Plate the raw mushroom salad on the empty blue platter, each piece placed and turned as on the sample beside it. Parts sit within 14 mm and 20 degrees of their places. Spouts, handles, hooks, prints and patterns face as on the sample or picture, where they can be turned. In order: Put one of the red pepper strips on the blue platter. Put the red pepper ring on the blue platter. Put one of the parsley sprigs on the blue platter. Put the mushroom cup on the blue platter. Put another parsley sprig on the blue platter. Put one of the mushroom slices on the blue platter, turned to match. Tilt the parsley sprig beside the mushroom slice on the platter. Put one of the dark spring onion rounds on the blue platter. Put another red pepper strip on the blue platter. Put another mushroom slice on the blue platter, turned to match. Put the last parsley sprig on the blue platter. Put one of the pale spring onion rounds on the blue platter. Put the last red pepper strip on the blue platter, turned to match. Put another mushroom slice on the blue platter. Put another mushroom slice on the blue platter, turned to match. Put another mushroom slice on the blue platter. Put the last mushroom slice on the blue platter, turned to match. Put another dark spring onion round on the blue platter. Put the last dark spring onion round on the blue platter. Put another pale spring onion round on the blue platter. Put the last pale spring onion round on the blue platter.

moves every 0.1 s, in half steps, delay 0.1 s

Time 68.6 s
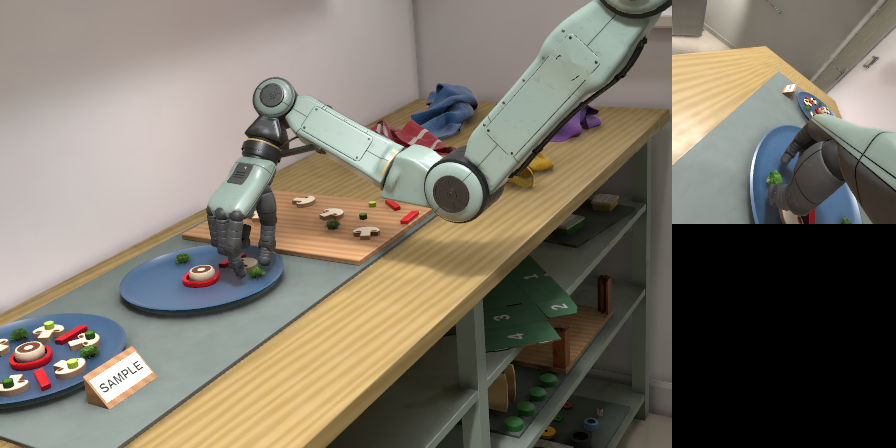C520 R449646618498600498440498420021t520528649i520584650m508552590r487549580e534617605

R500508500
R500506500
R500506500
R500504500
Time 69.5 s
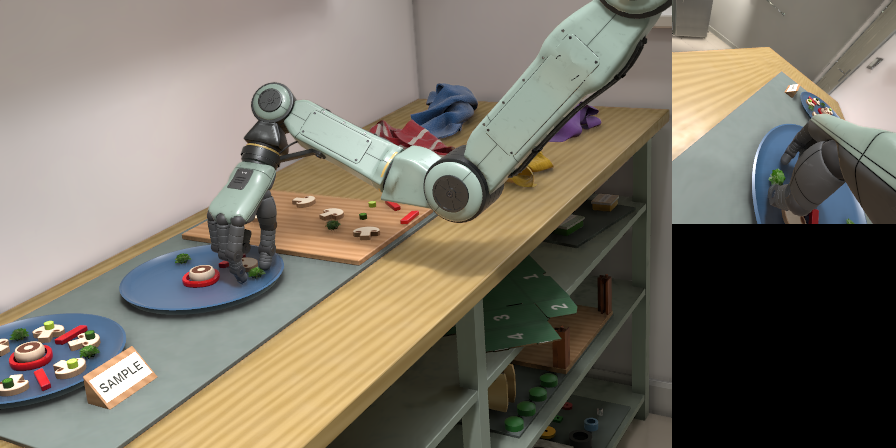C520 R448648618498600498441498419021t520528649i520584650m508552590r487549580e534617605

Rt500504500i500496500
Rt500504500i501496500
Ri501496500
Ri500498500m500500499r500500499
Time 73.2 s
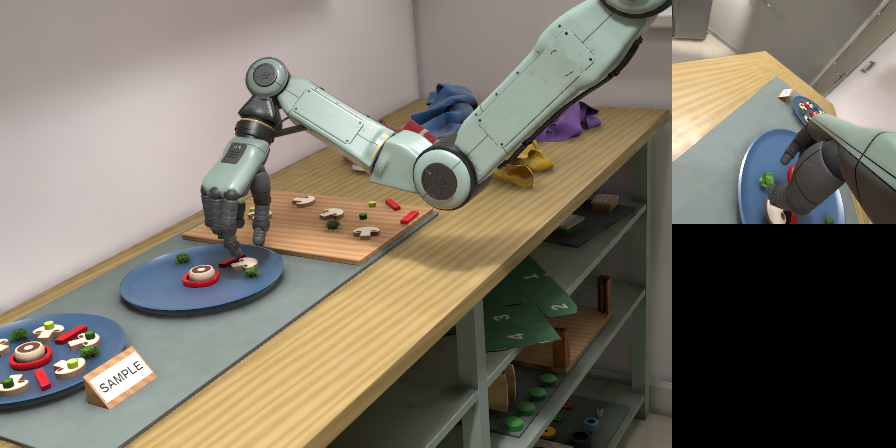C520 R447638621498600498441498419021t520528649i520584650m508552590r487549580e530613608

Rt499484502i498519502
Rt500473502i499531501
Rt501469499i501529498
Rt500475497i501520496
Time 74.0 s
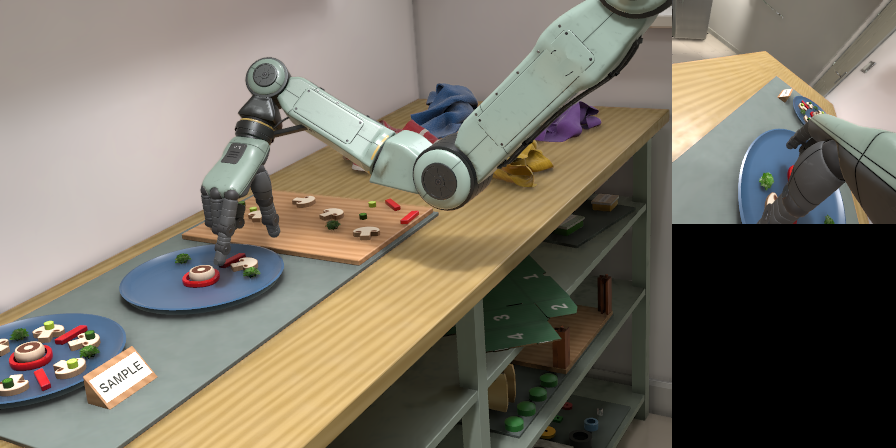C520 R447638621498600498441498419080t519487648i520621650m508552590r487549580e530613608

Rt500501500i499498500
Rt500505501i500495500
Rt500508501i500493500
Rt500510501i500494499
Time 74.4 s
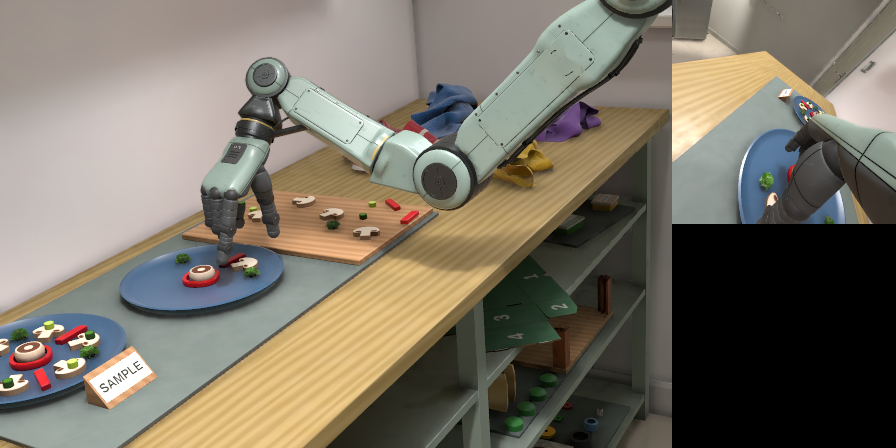C520 R447638621498600498441498419073t520491648i520614652m508552590r487549580e530613608

Rt500510500
Rt500510500i500495499
Rt500510500i500493500
Rt500509499i500491495
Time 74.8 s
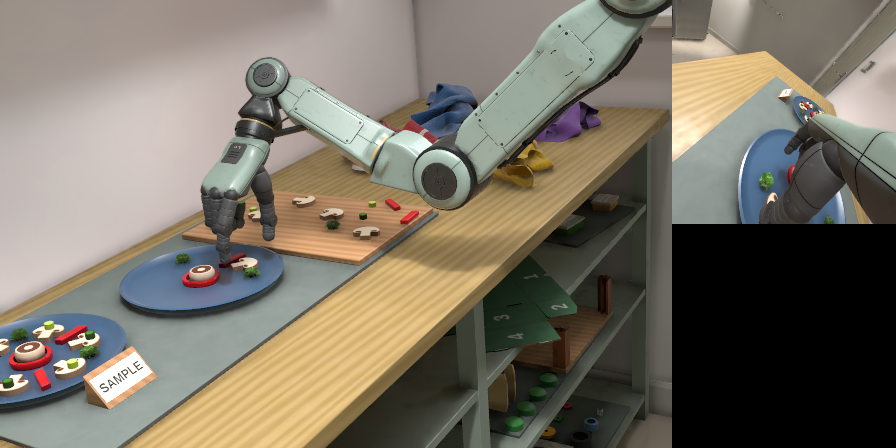C520 R447638621498600498441498419056t520504649i520607650m508552590r487549580e530613608

Rt500510493i500490490
Rt501511485i501491485
Rt502509483i502491485
Rt502507487i502491491
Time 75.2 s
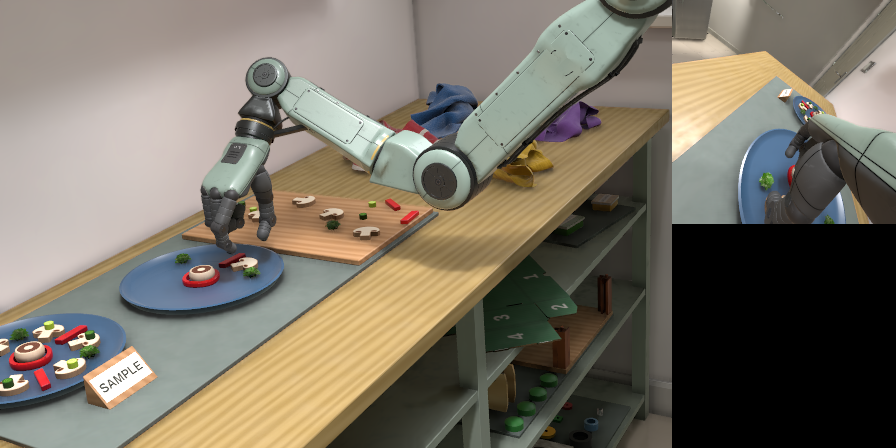C520 R447638621498600498441498419034t521519638i521592636m508552590r487549580e530613608

Rt501508494i502491497
Rt500509498
Rt500508500i501495500
Rt500496500i500499499m500500499r500500499
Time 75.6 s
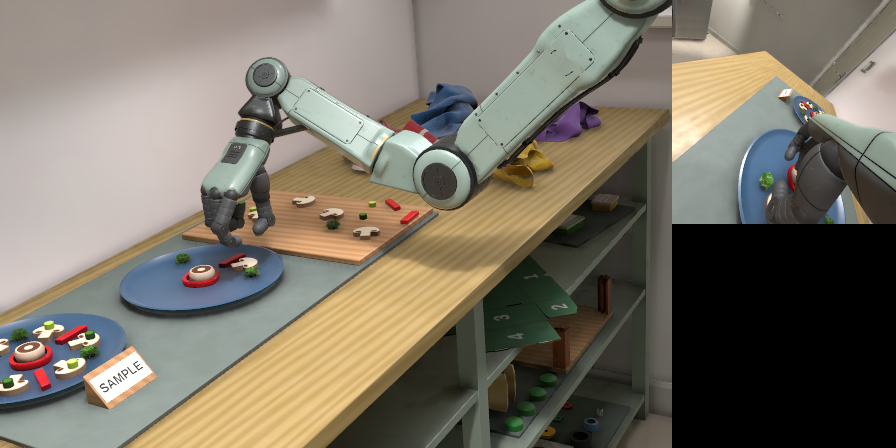C520 R447638621498600498441498419019t522529629i523582631m508552590r487549580e530613608

Rt500497500i500499500m499500500r500499500
Rt500501500i500499500
Rm500500501
Rt500505500
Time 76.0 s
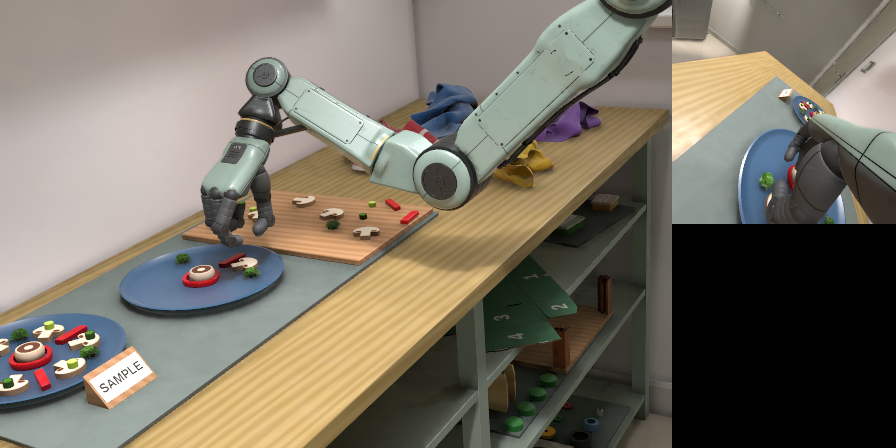C520 R447638621498600498441498419017t522530629i523580630m507552590r487548580e530613608

Rt500501499i500498499m500500499r500501499
Ri500499500m500500499r500501500
hold
R505500507500504500500t500501500i500499500m500500499r500500499
R513500515500510500500t500502500i500501500m500500501r500499500
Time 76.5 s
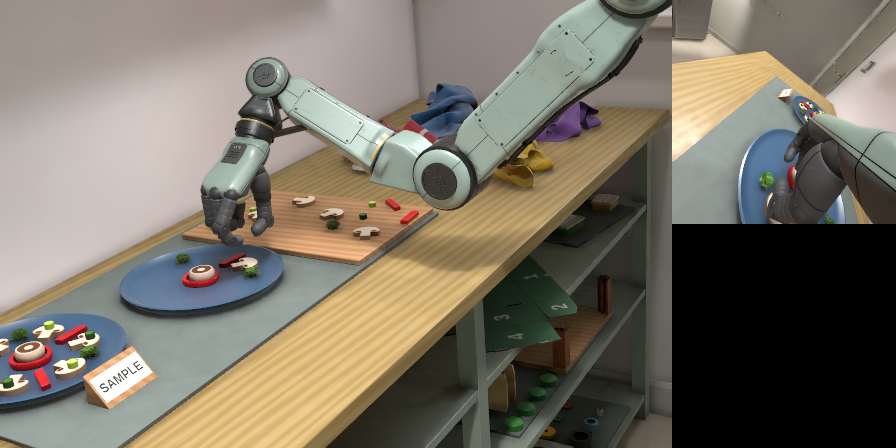C520 R447638621498600498441498419016t522531628i523579630m508552589r487549580e530613608

R525500531500516500500t500501500i500499500m500500499r500500499
R538500544500522500500t500501500i500501500m500500501r500500501
R552502561500524500500
R561502572500522500500
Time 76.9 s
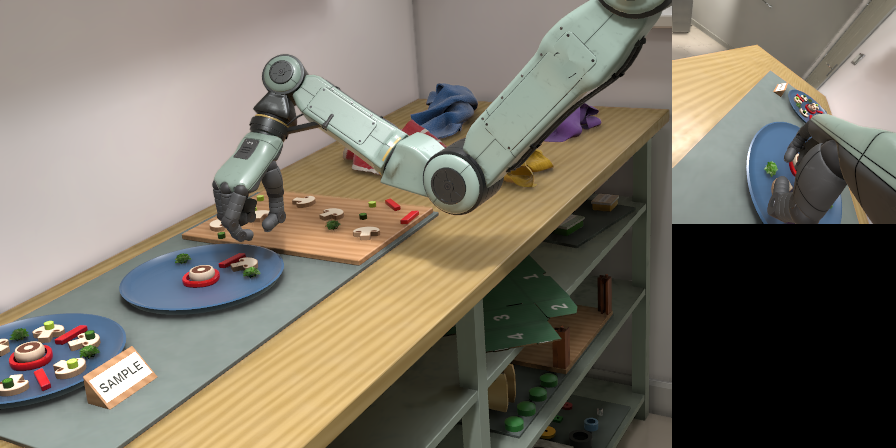C520 R454638629498600499431498428014t522533628i523579630m508552589r487548579e538618611

R565502579500522500500
R567502579500522498500
R568502581500524498500
R568502581500524498500
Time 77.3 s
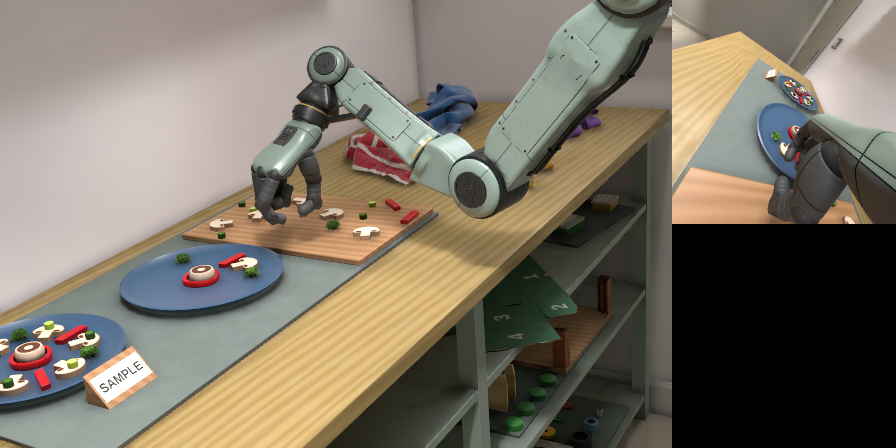C520 R466639644498600499421497439014t522533628i523580630m508552589r487548580e545620614

R568504581500522500500
R568504581500522500500
R565508579502522498500
R561516574502522498500
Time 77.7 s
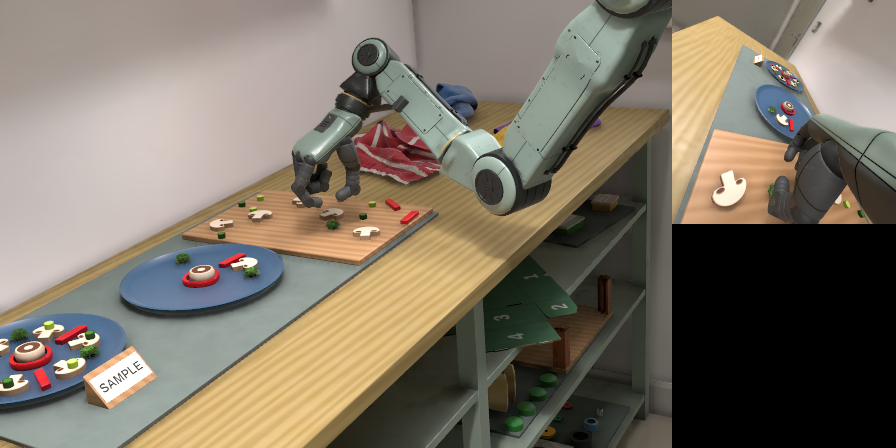C520 R482639662497600498411497455014t522533628i523580630m508552589r487548580e554622620

R547534557500516498500
R531546537500510498500
R514542517502506500500
R506528505502502500500
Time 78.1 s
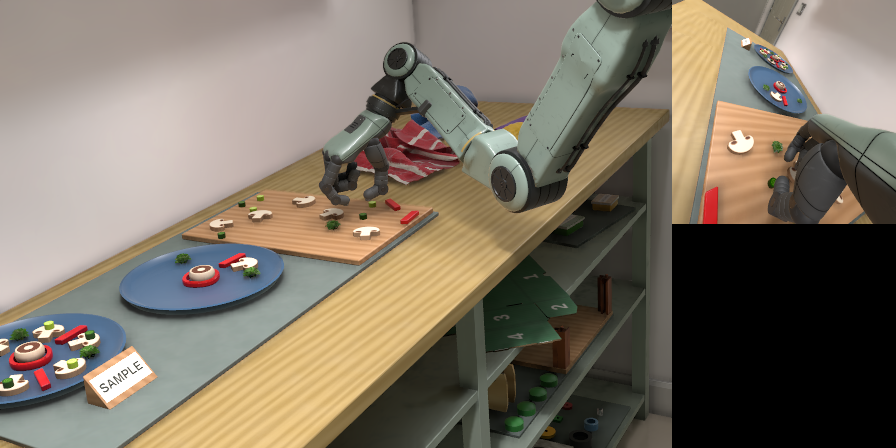C520 R492646675498600499406498466014t522533628i523580630m508552589r487548580e561623622

R502512500
R500504500
hold
hold
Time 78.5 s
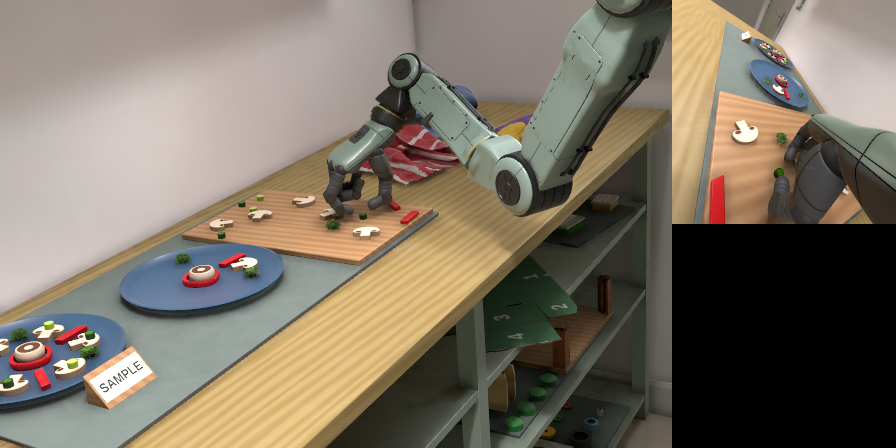C520 R493650675498600499406498467014t522533628i523580630m508552589r487548580e562624621

R500508496t500501500i500499500
R503518492t500505500i500495500
R503518492
R502510498i500495500
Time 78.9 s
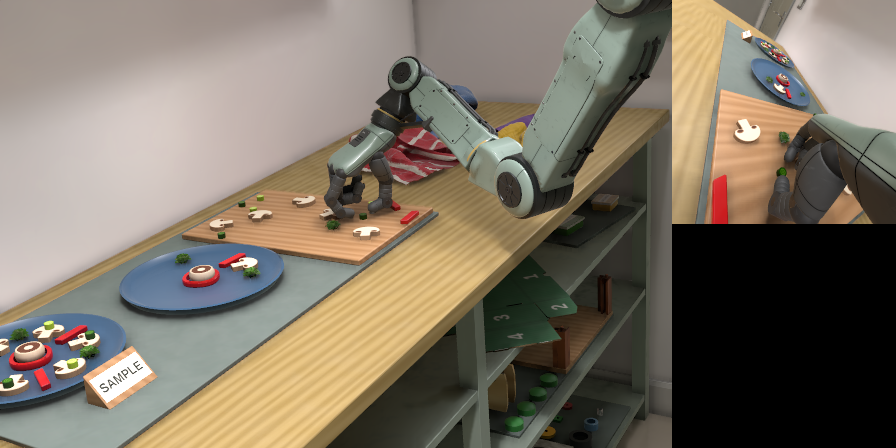C520 R493652674498600499406498467011t522535628i523578630m508552589r487548580e562625620

R500502500i500495500
Ri500495500
Rt500501500i500495500
Rt500502500i500496500
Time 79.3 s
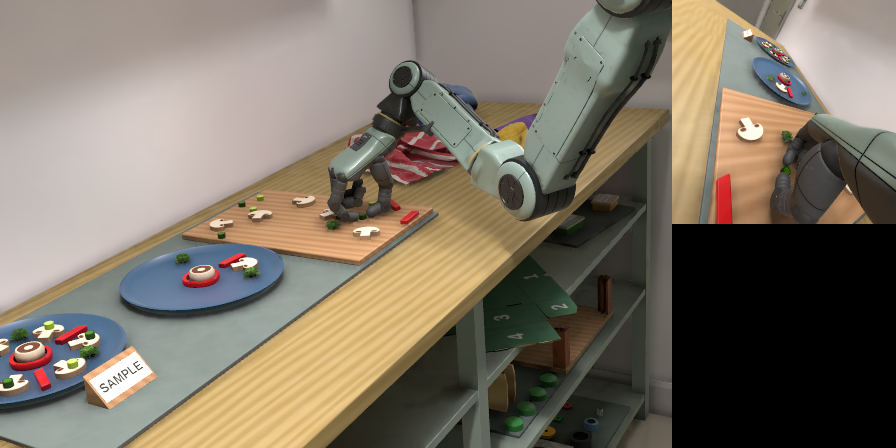C520 R494653674498600500406498467004t522538628i524572630m508552589r487548580e563625620

Rt500503500
Rt500499500i500499500
Rt500502499i500498499m500500498r500500498
Rm500500496r500500496
